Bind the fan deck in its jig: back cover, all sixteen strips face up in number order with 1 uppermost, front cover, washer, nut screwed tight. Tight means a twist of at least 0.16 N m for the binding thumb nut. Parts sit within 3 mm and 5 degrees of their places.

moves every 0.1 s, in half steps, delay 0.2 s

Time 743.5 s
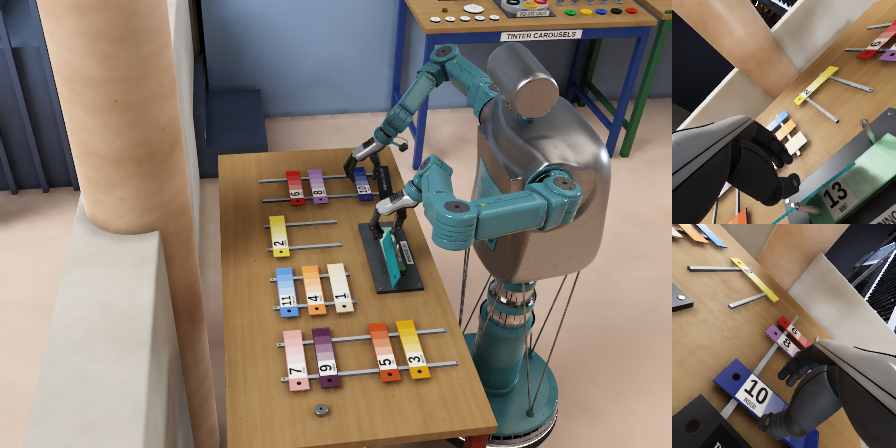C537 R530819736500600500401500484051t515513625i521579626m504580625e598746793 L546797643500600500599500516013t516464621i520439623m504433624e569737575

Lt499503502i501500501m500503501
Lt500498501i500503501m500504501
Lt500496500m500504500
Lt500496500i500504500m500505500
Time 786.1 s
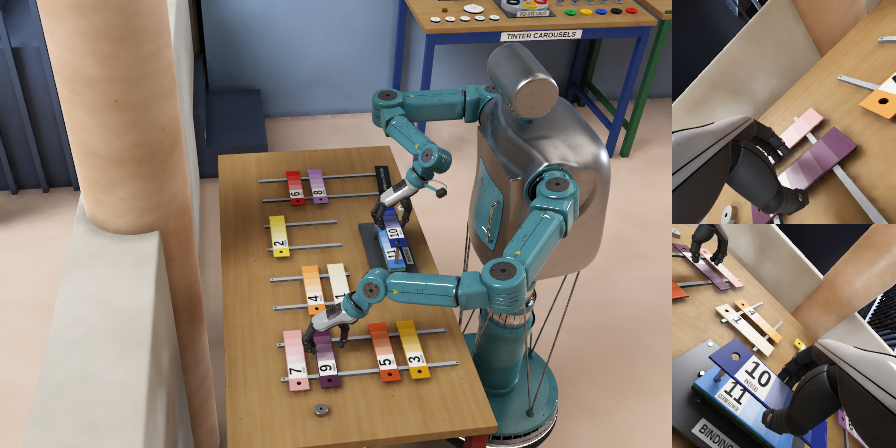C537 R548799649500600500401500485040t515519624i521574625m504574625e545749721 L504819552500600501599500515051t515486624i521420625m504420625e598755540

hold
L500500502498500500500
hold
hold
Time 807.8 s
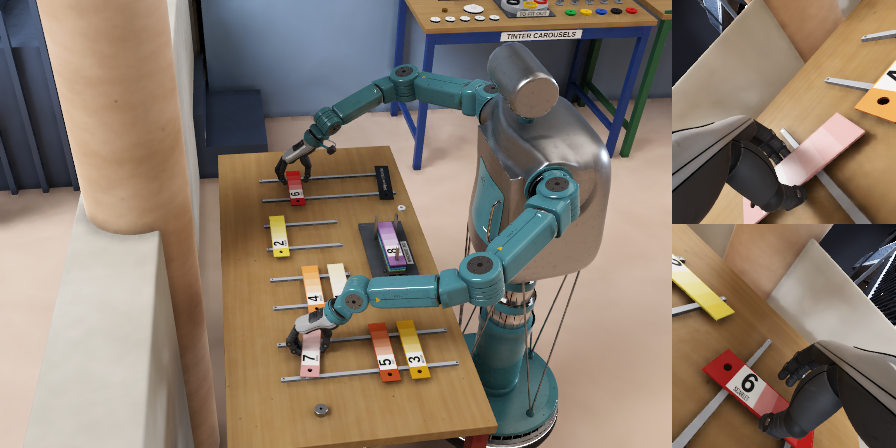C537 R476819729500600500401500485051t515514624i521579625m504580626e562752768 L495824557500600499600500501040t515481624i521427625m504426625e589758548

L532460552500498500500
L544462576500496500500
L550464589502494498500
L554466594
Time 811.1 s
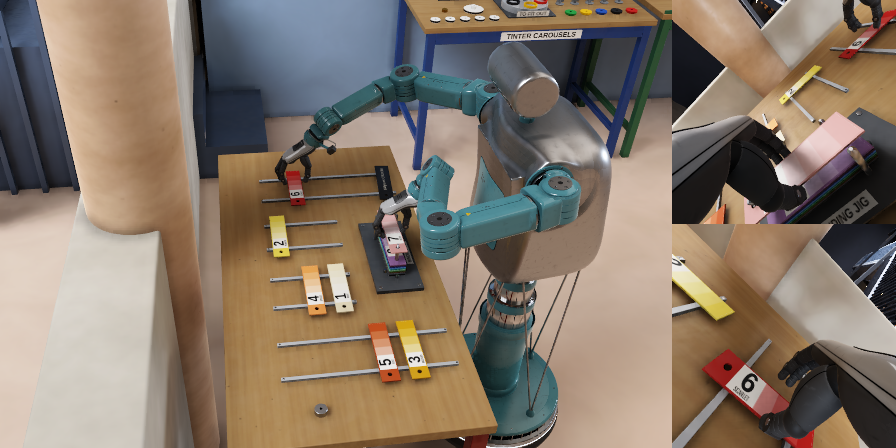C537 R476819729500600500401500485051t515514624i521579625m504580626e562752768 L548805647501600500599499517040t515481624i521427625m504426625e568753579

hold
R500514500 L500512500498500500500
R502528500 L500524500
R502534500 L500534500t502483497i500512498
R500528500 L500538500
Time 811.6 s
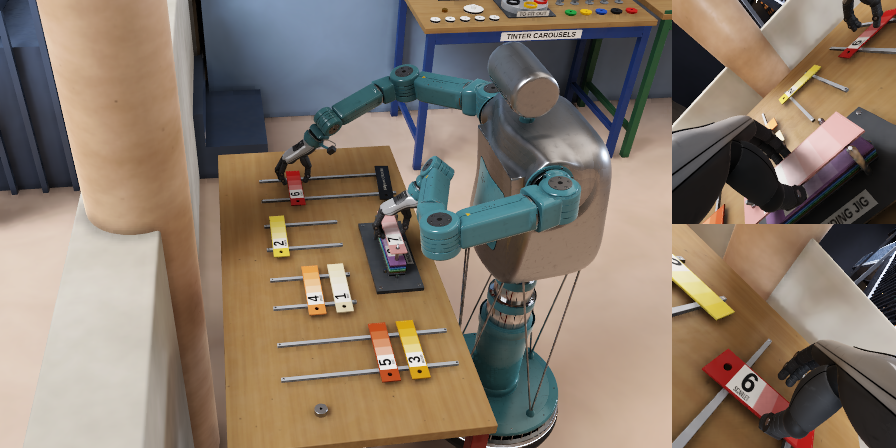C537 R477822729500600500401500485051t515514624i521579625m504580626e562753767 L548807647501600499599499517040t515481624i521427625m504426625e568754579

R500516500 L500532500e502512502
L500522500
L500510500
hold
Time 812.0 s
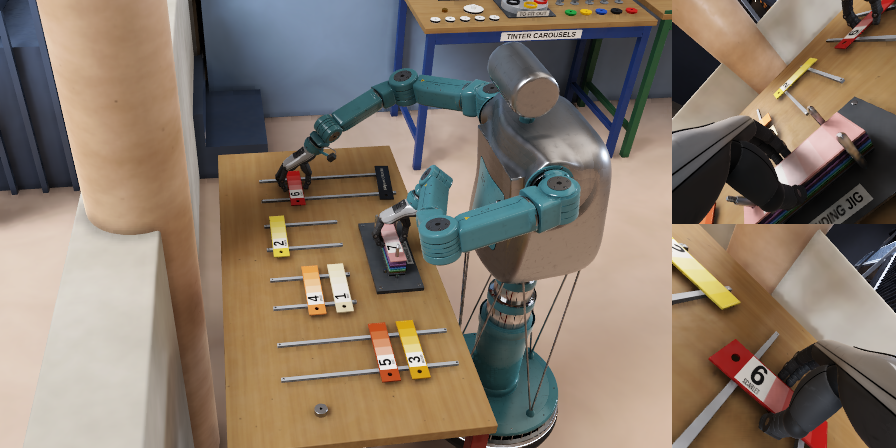C537 R477826729500600500401500485051t515514624i521579625m504580626e561755767 L548814647501600499599499517040t516482624i521427626m504426625e569757579

L500502500
hold
Rt500503500i500497500m500497500 Lt501487498i500509498m500504499
Rt500505500i500495500m500495500 Lt500496500i500503500m500501500
Rt500505500i500495500m500495500 Lt500501500i500499500m500499500
Rt500505500i500495500m500495500 Lt500501500
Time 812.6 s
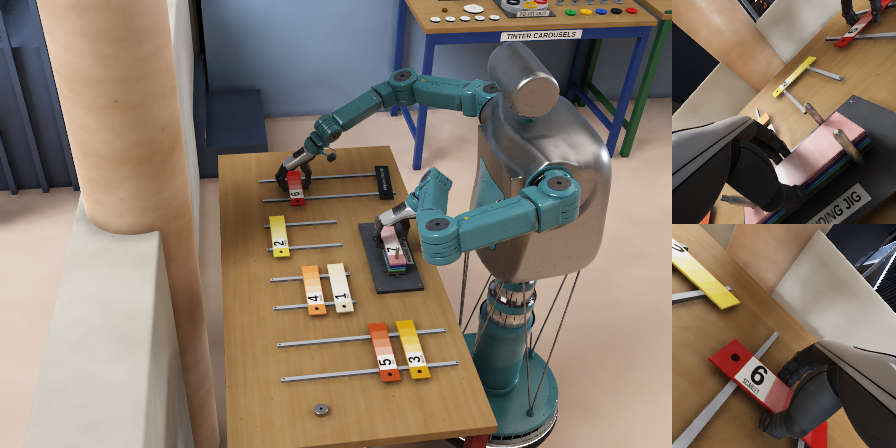C537 R477825729500600500401500485046t515516624i521577625m504577626e561755767 L548814648501600499599499517041t515482625i521427626m504426625e569757580

Rt500499500i500499500m500494500 Lt500501500i500498500m500498500
Rt500503499i500498499m500499499 Lt500502500i500498500m500497500
Rt500510499i500494499m500498499 Lt500504500i500493500m500495500
Rt501517497i500491498m500497498 Li500495500
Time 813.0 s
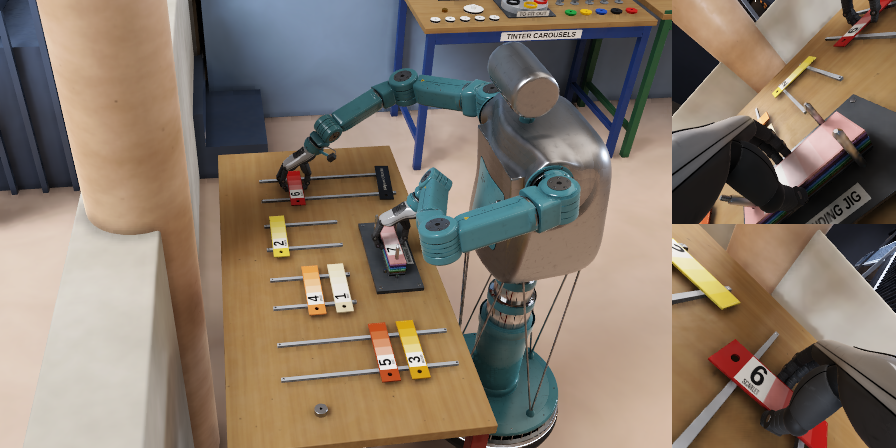C537 R477825729500600500401500485043t515516625i521574626m504573626e561755767 L548814647501600499599499517044t515484625i521425626m504424625e569757580

Rt501517497i500491498 Lt500501500m500498500
Ri500489498m500494499
L500496500
Ri499489498 L500484500i500501500
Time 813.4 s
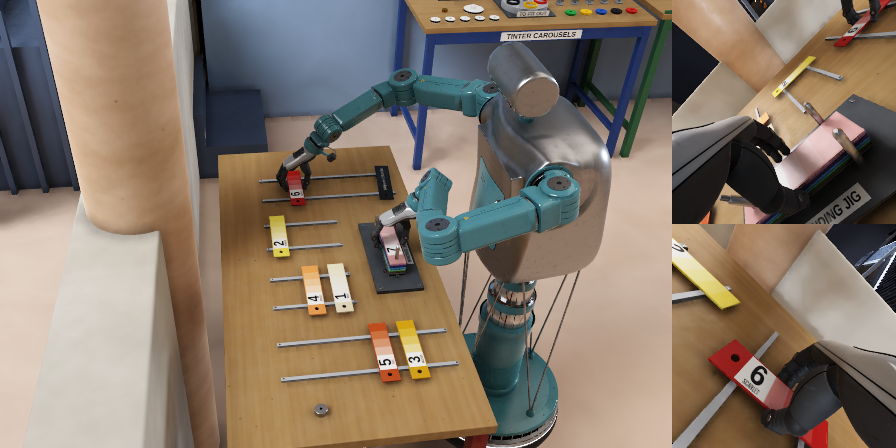C537 R477825729500600500401500485040t515519624i521574625m504574625e561755767 L548814648501600499599499517052t515487625i521420626m504420625e569757580

R500498500t501516497 L500468498
R500486500 L500450488
R503470496 L498436475
R515460482 L495432453e513454447
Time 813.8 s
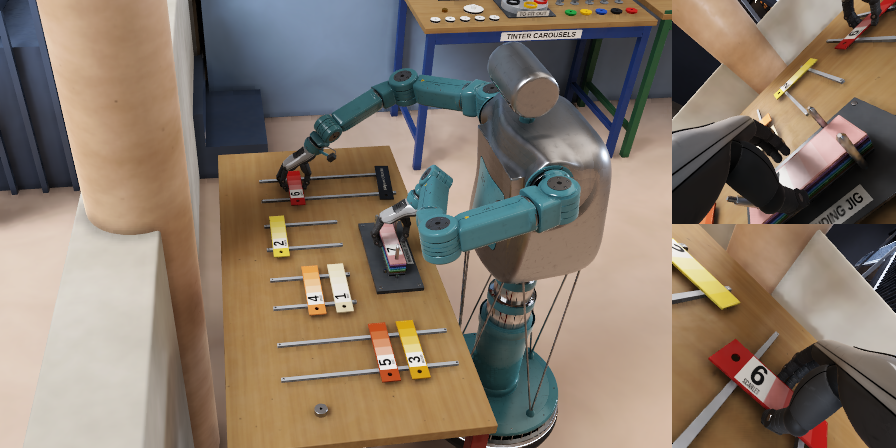C537 R477825729500600500401500485040t515519624i521574625m504574626e562755767 L548810647501600499599500517051t515486625i521420626m504420625e569754578

R532460465 L493440430e526456427
R549464445 L492464410e545472408
R562464431 L492488397500500500500e561488398
R567464424 L491502393e573496398
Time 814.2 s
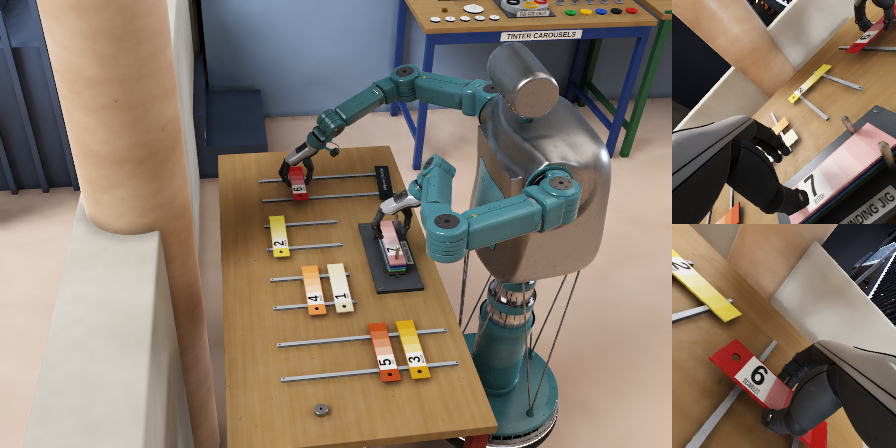C537 R481817724500600500401500485040t515519624i521574625m504574626e563751770 L547797636500600499599500517051t515486625i521420626m504420625e574747564

R567466424 L489512393e580502407
R567466426 L491522395500500500500e586508417
R567466424 L492532399e586510429
R567464424 L492538399e587510439
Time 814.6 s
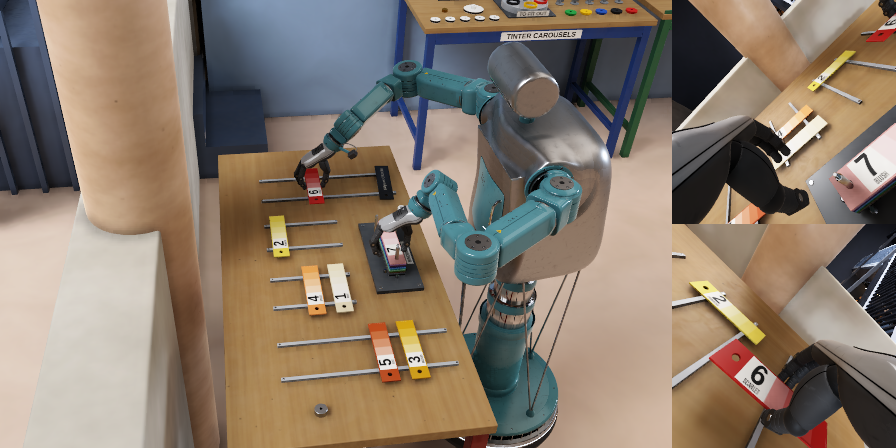C537 R495810708500600500401500485040t515519624i521574625m504574626e563749770 L545798613500600499599500517051t515486625i521420626m504420625e591747544

R567466424 L490538399e585508449
R567466426 L490540399500502500500e582506458
R567468424 L490538401
R569476422e466486446 L492538401
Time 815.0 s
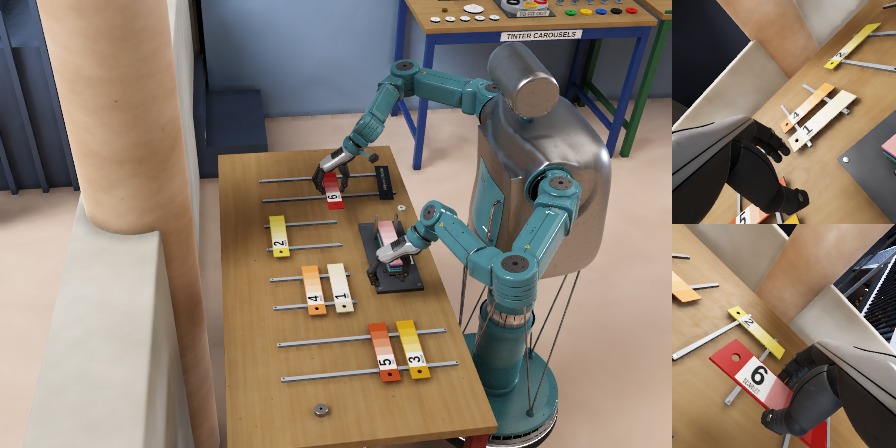C537 R511801690499600500401499485040t515519624i521574625m504574626e559747764 L543806589501600500599499516051t515486625i521420626m504420625e609748533

R569482422 L492538401
R572488420 L492540401
R572494420 L491538405
R570494420e468498408 L494528426500500502500
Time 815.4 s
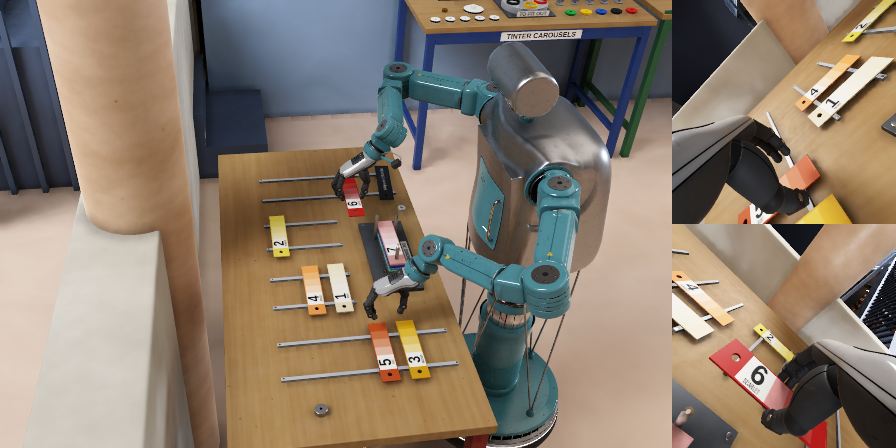C537 R524798676500600500401500485040t515519624i521574625m504574626e551745752 L541813571501600500599499516051t515486625i521420626m504420625e622749529

R570496420e473496402 L496518451
R569500422 L498508475
R566504428
R549512447
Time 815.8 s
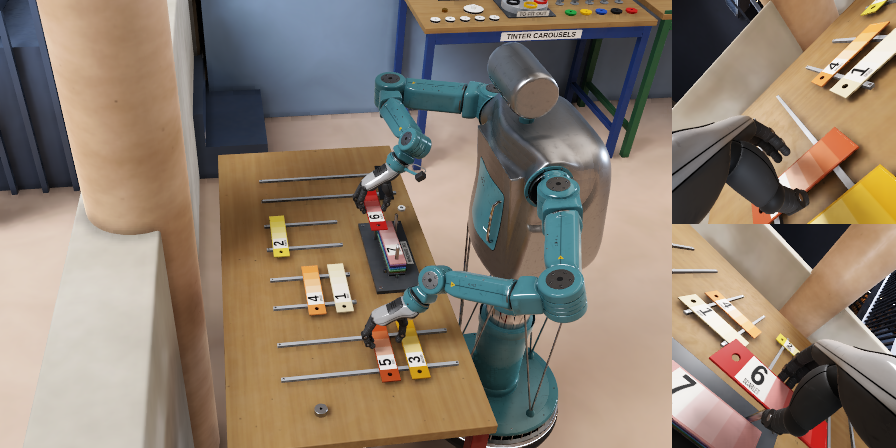C537 R541797657500600500401500485040t515519624i521574625m504574626e546745732 L540819557500600500599500515051t515486625i521420626m504420625e626749528

R527518468
R510514487
hold
hold
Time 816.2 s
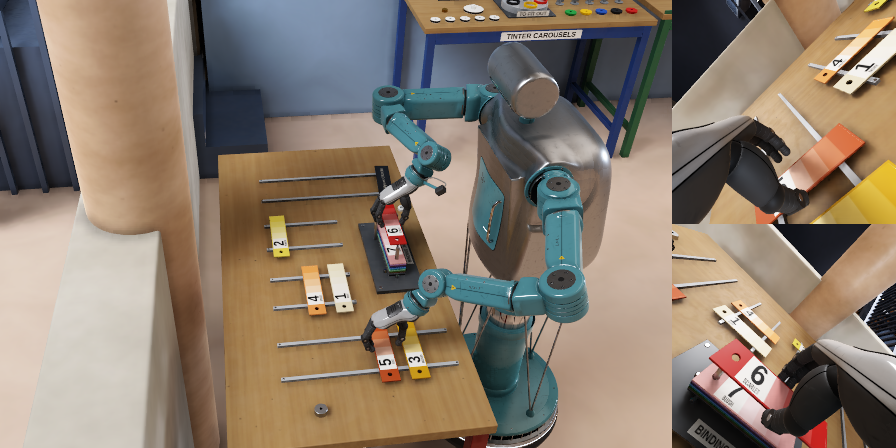C537 R548799649500600500401500485040t515519624i521574625m504574626e545748721 L540819557500600500599500516051t515486625i521420626m504420625e626749528

hold
R500508500500498500500
R500514500502498500500
R500518500502498500500
R500516500
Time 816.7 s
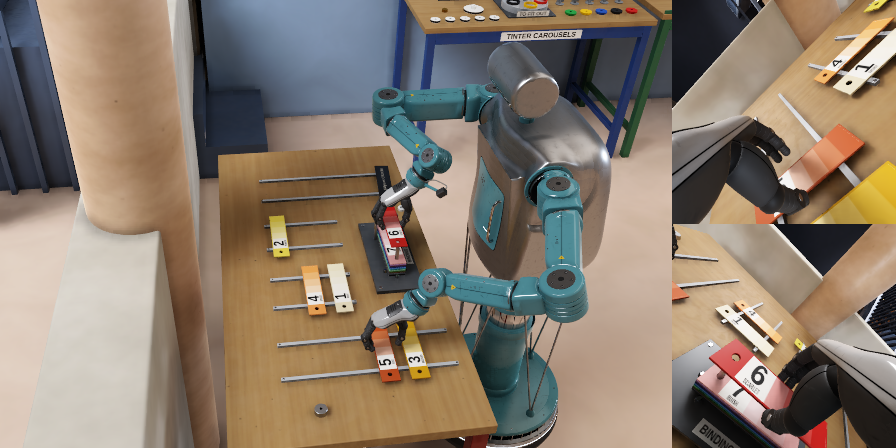C537 R548801649500600500401500484040t515519624i521574625m504574626e545749721 L540819557500600500599500516051t515486625i521420626m504420625e626749528

R500516500
R500514500
R500510500
hold
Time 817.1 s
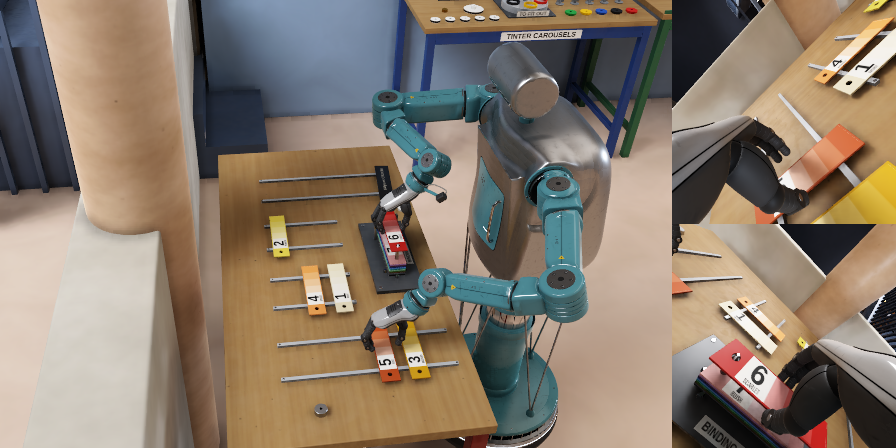C537 R548804649500600501401500483040t515519624i521574625m504574626e545751721 L540819557500600500599500516051t515486625i521420626m504420625e626749528

hold
hold
R500518500 L500514502
R500536500e502514498 L500528502
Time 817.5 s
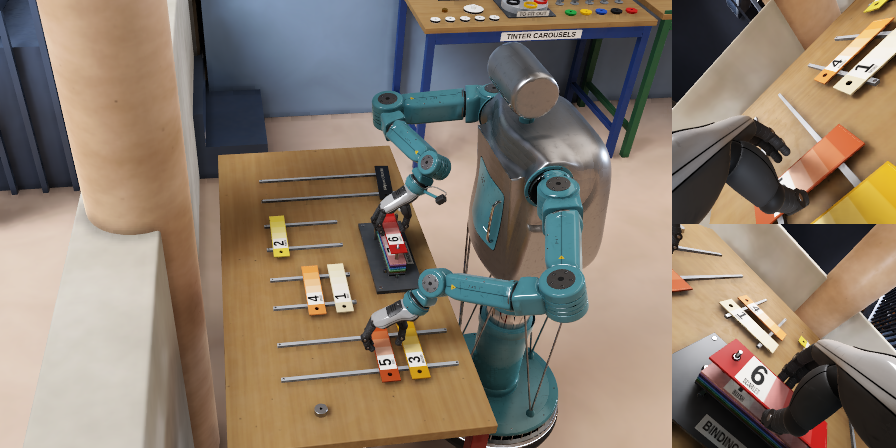C537 R548805649500600501401500483040t515519624i521574625m504574626e545751721 L540819557500600500599500516051t515486625i521420626m504420625e626749528

R500542500e503516496 L500532502
R500534500 L502528500
R500520500 L502518502
hold
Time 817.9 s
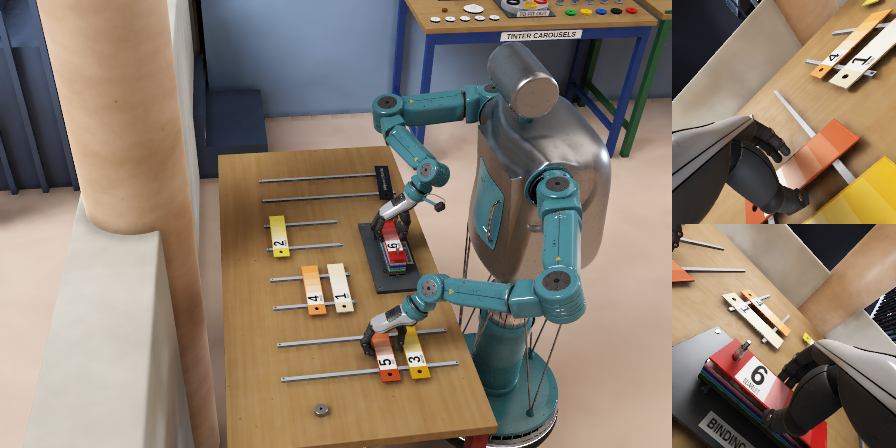C537 R548813649500600501401500483040t515519624i521574625m504574626e546755720 L540825557500600500599500516051t515486625i521420626m504420625e625751528

R500502500 L500500500
hold
Rt500512498i500492499m501495499 Lt500497500i500503500m500503500
Rt500504500i500497500m500498500 Lt500495500i500506500m500505500
Rt500499500i500501500m500501500 Lt500495500i500506500m500505500
Rt500499500i500501500m500501500 Lt500495500i500507500m500505500
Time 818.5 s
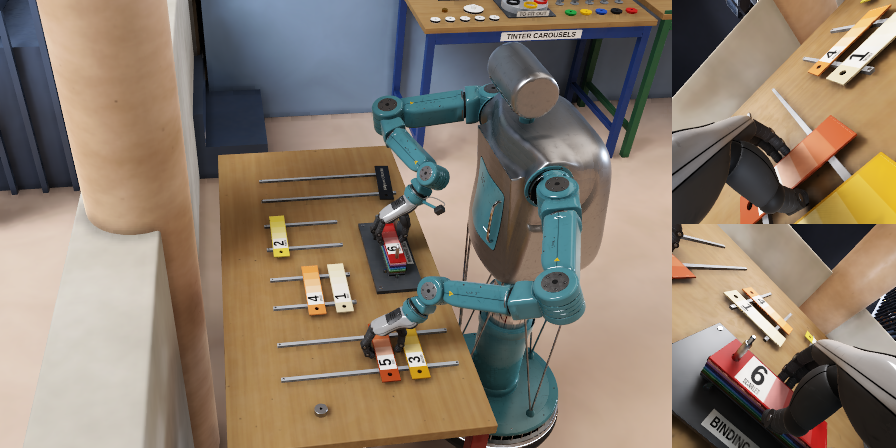C537 R548813649500600501401500483040t515519624i521574625m504574626e546755720 L540826557500600500599500516048t515485625i521422626m504422625e625752529

Rt500498500i500502500m500502500 Lt500501500i500502500m500505500
Rt500498500i500502500m500503500 Lt500497499i500504499m500501499
Rt500496500i500504500m500504500 Lt500490498i499507498m500502499
Rt500498500i500503500m500504500 Lt501482497i499510498m500503499
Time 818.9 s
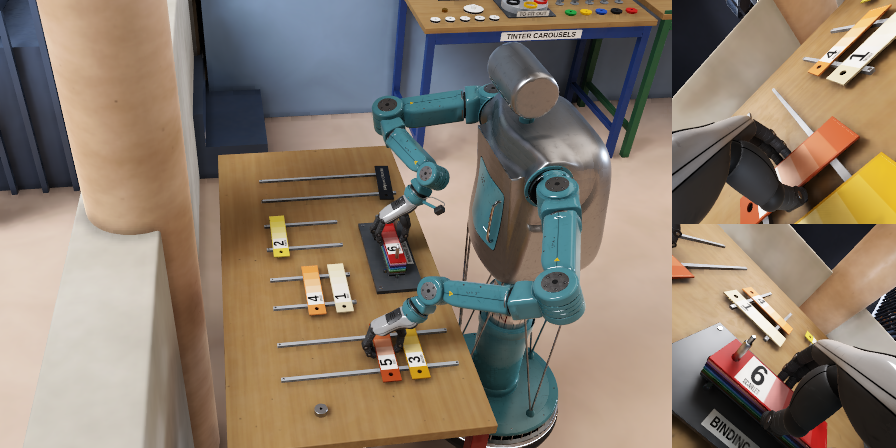C537 R548813649500600501401500483045t515516624i521576625m504576626e546755720 L540826557500600500599500516043t515484625i521427626m504427626e625752529

Lt501482497i499511498m500504499
Ri500501500 Lm500505499
R500498500 Li500512497
R500484500i500501500
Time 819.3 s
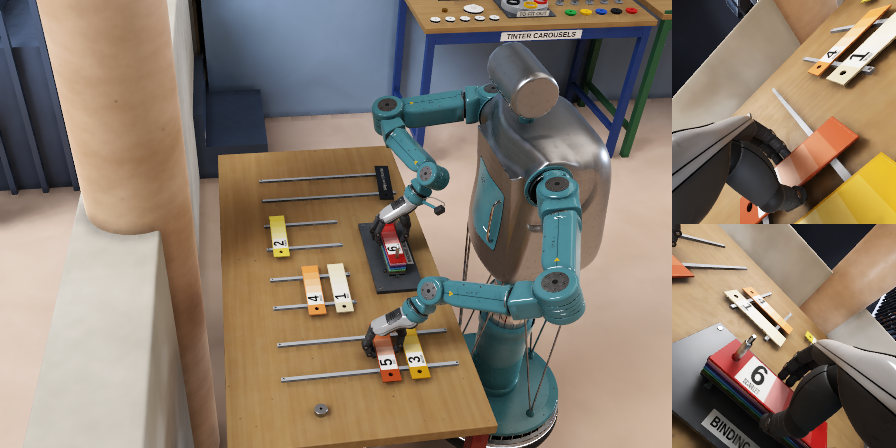C537 R548813649500600501401500483051t515514624i521579625m504580626e546755720 L540826557500600500599500516040t515482624i521427626m504426625e625752529

R496468501 L500498500
R481454503 L500484500
R464446508 L499470504
R439446514 L500458522
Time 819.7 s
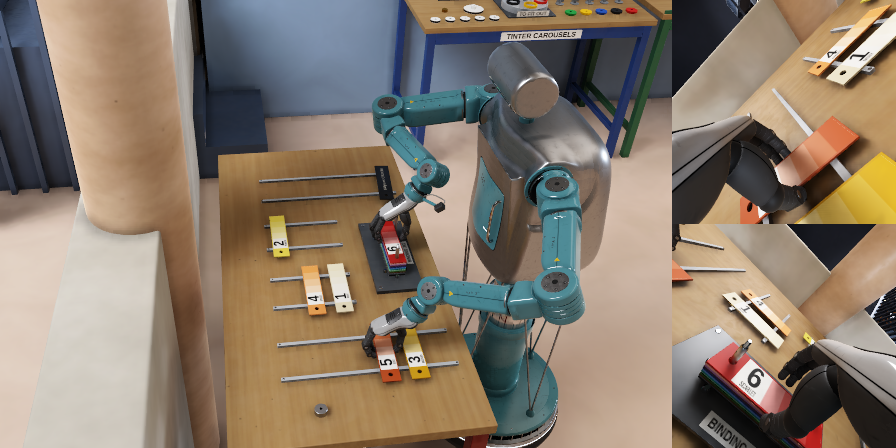C537 R547807649500600501401500483051t515514624i521580625m504580626e545752722 L540824557500600500599500516040t515482624i521428625m504426625e625751528

R418456519e499462542 L503452543
R403474523e504474541 L506450566e479486503
R397492524e504490537 L509450584
R397508524e505502531 L507448592
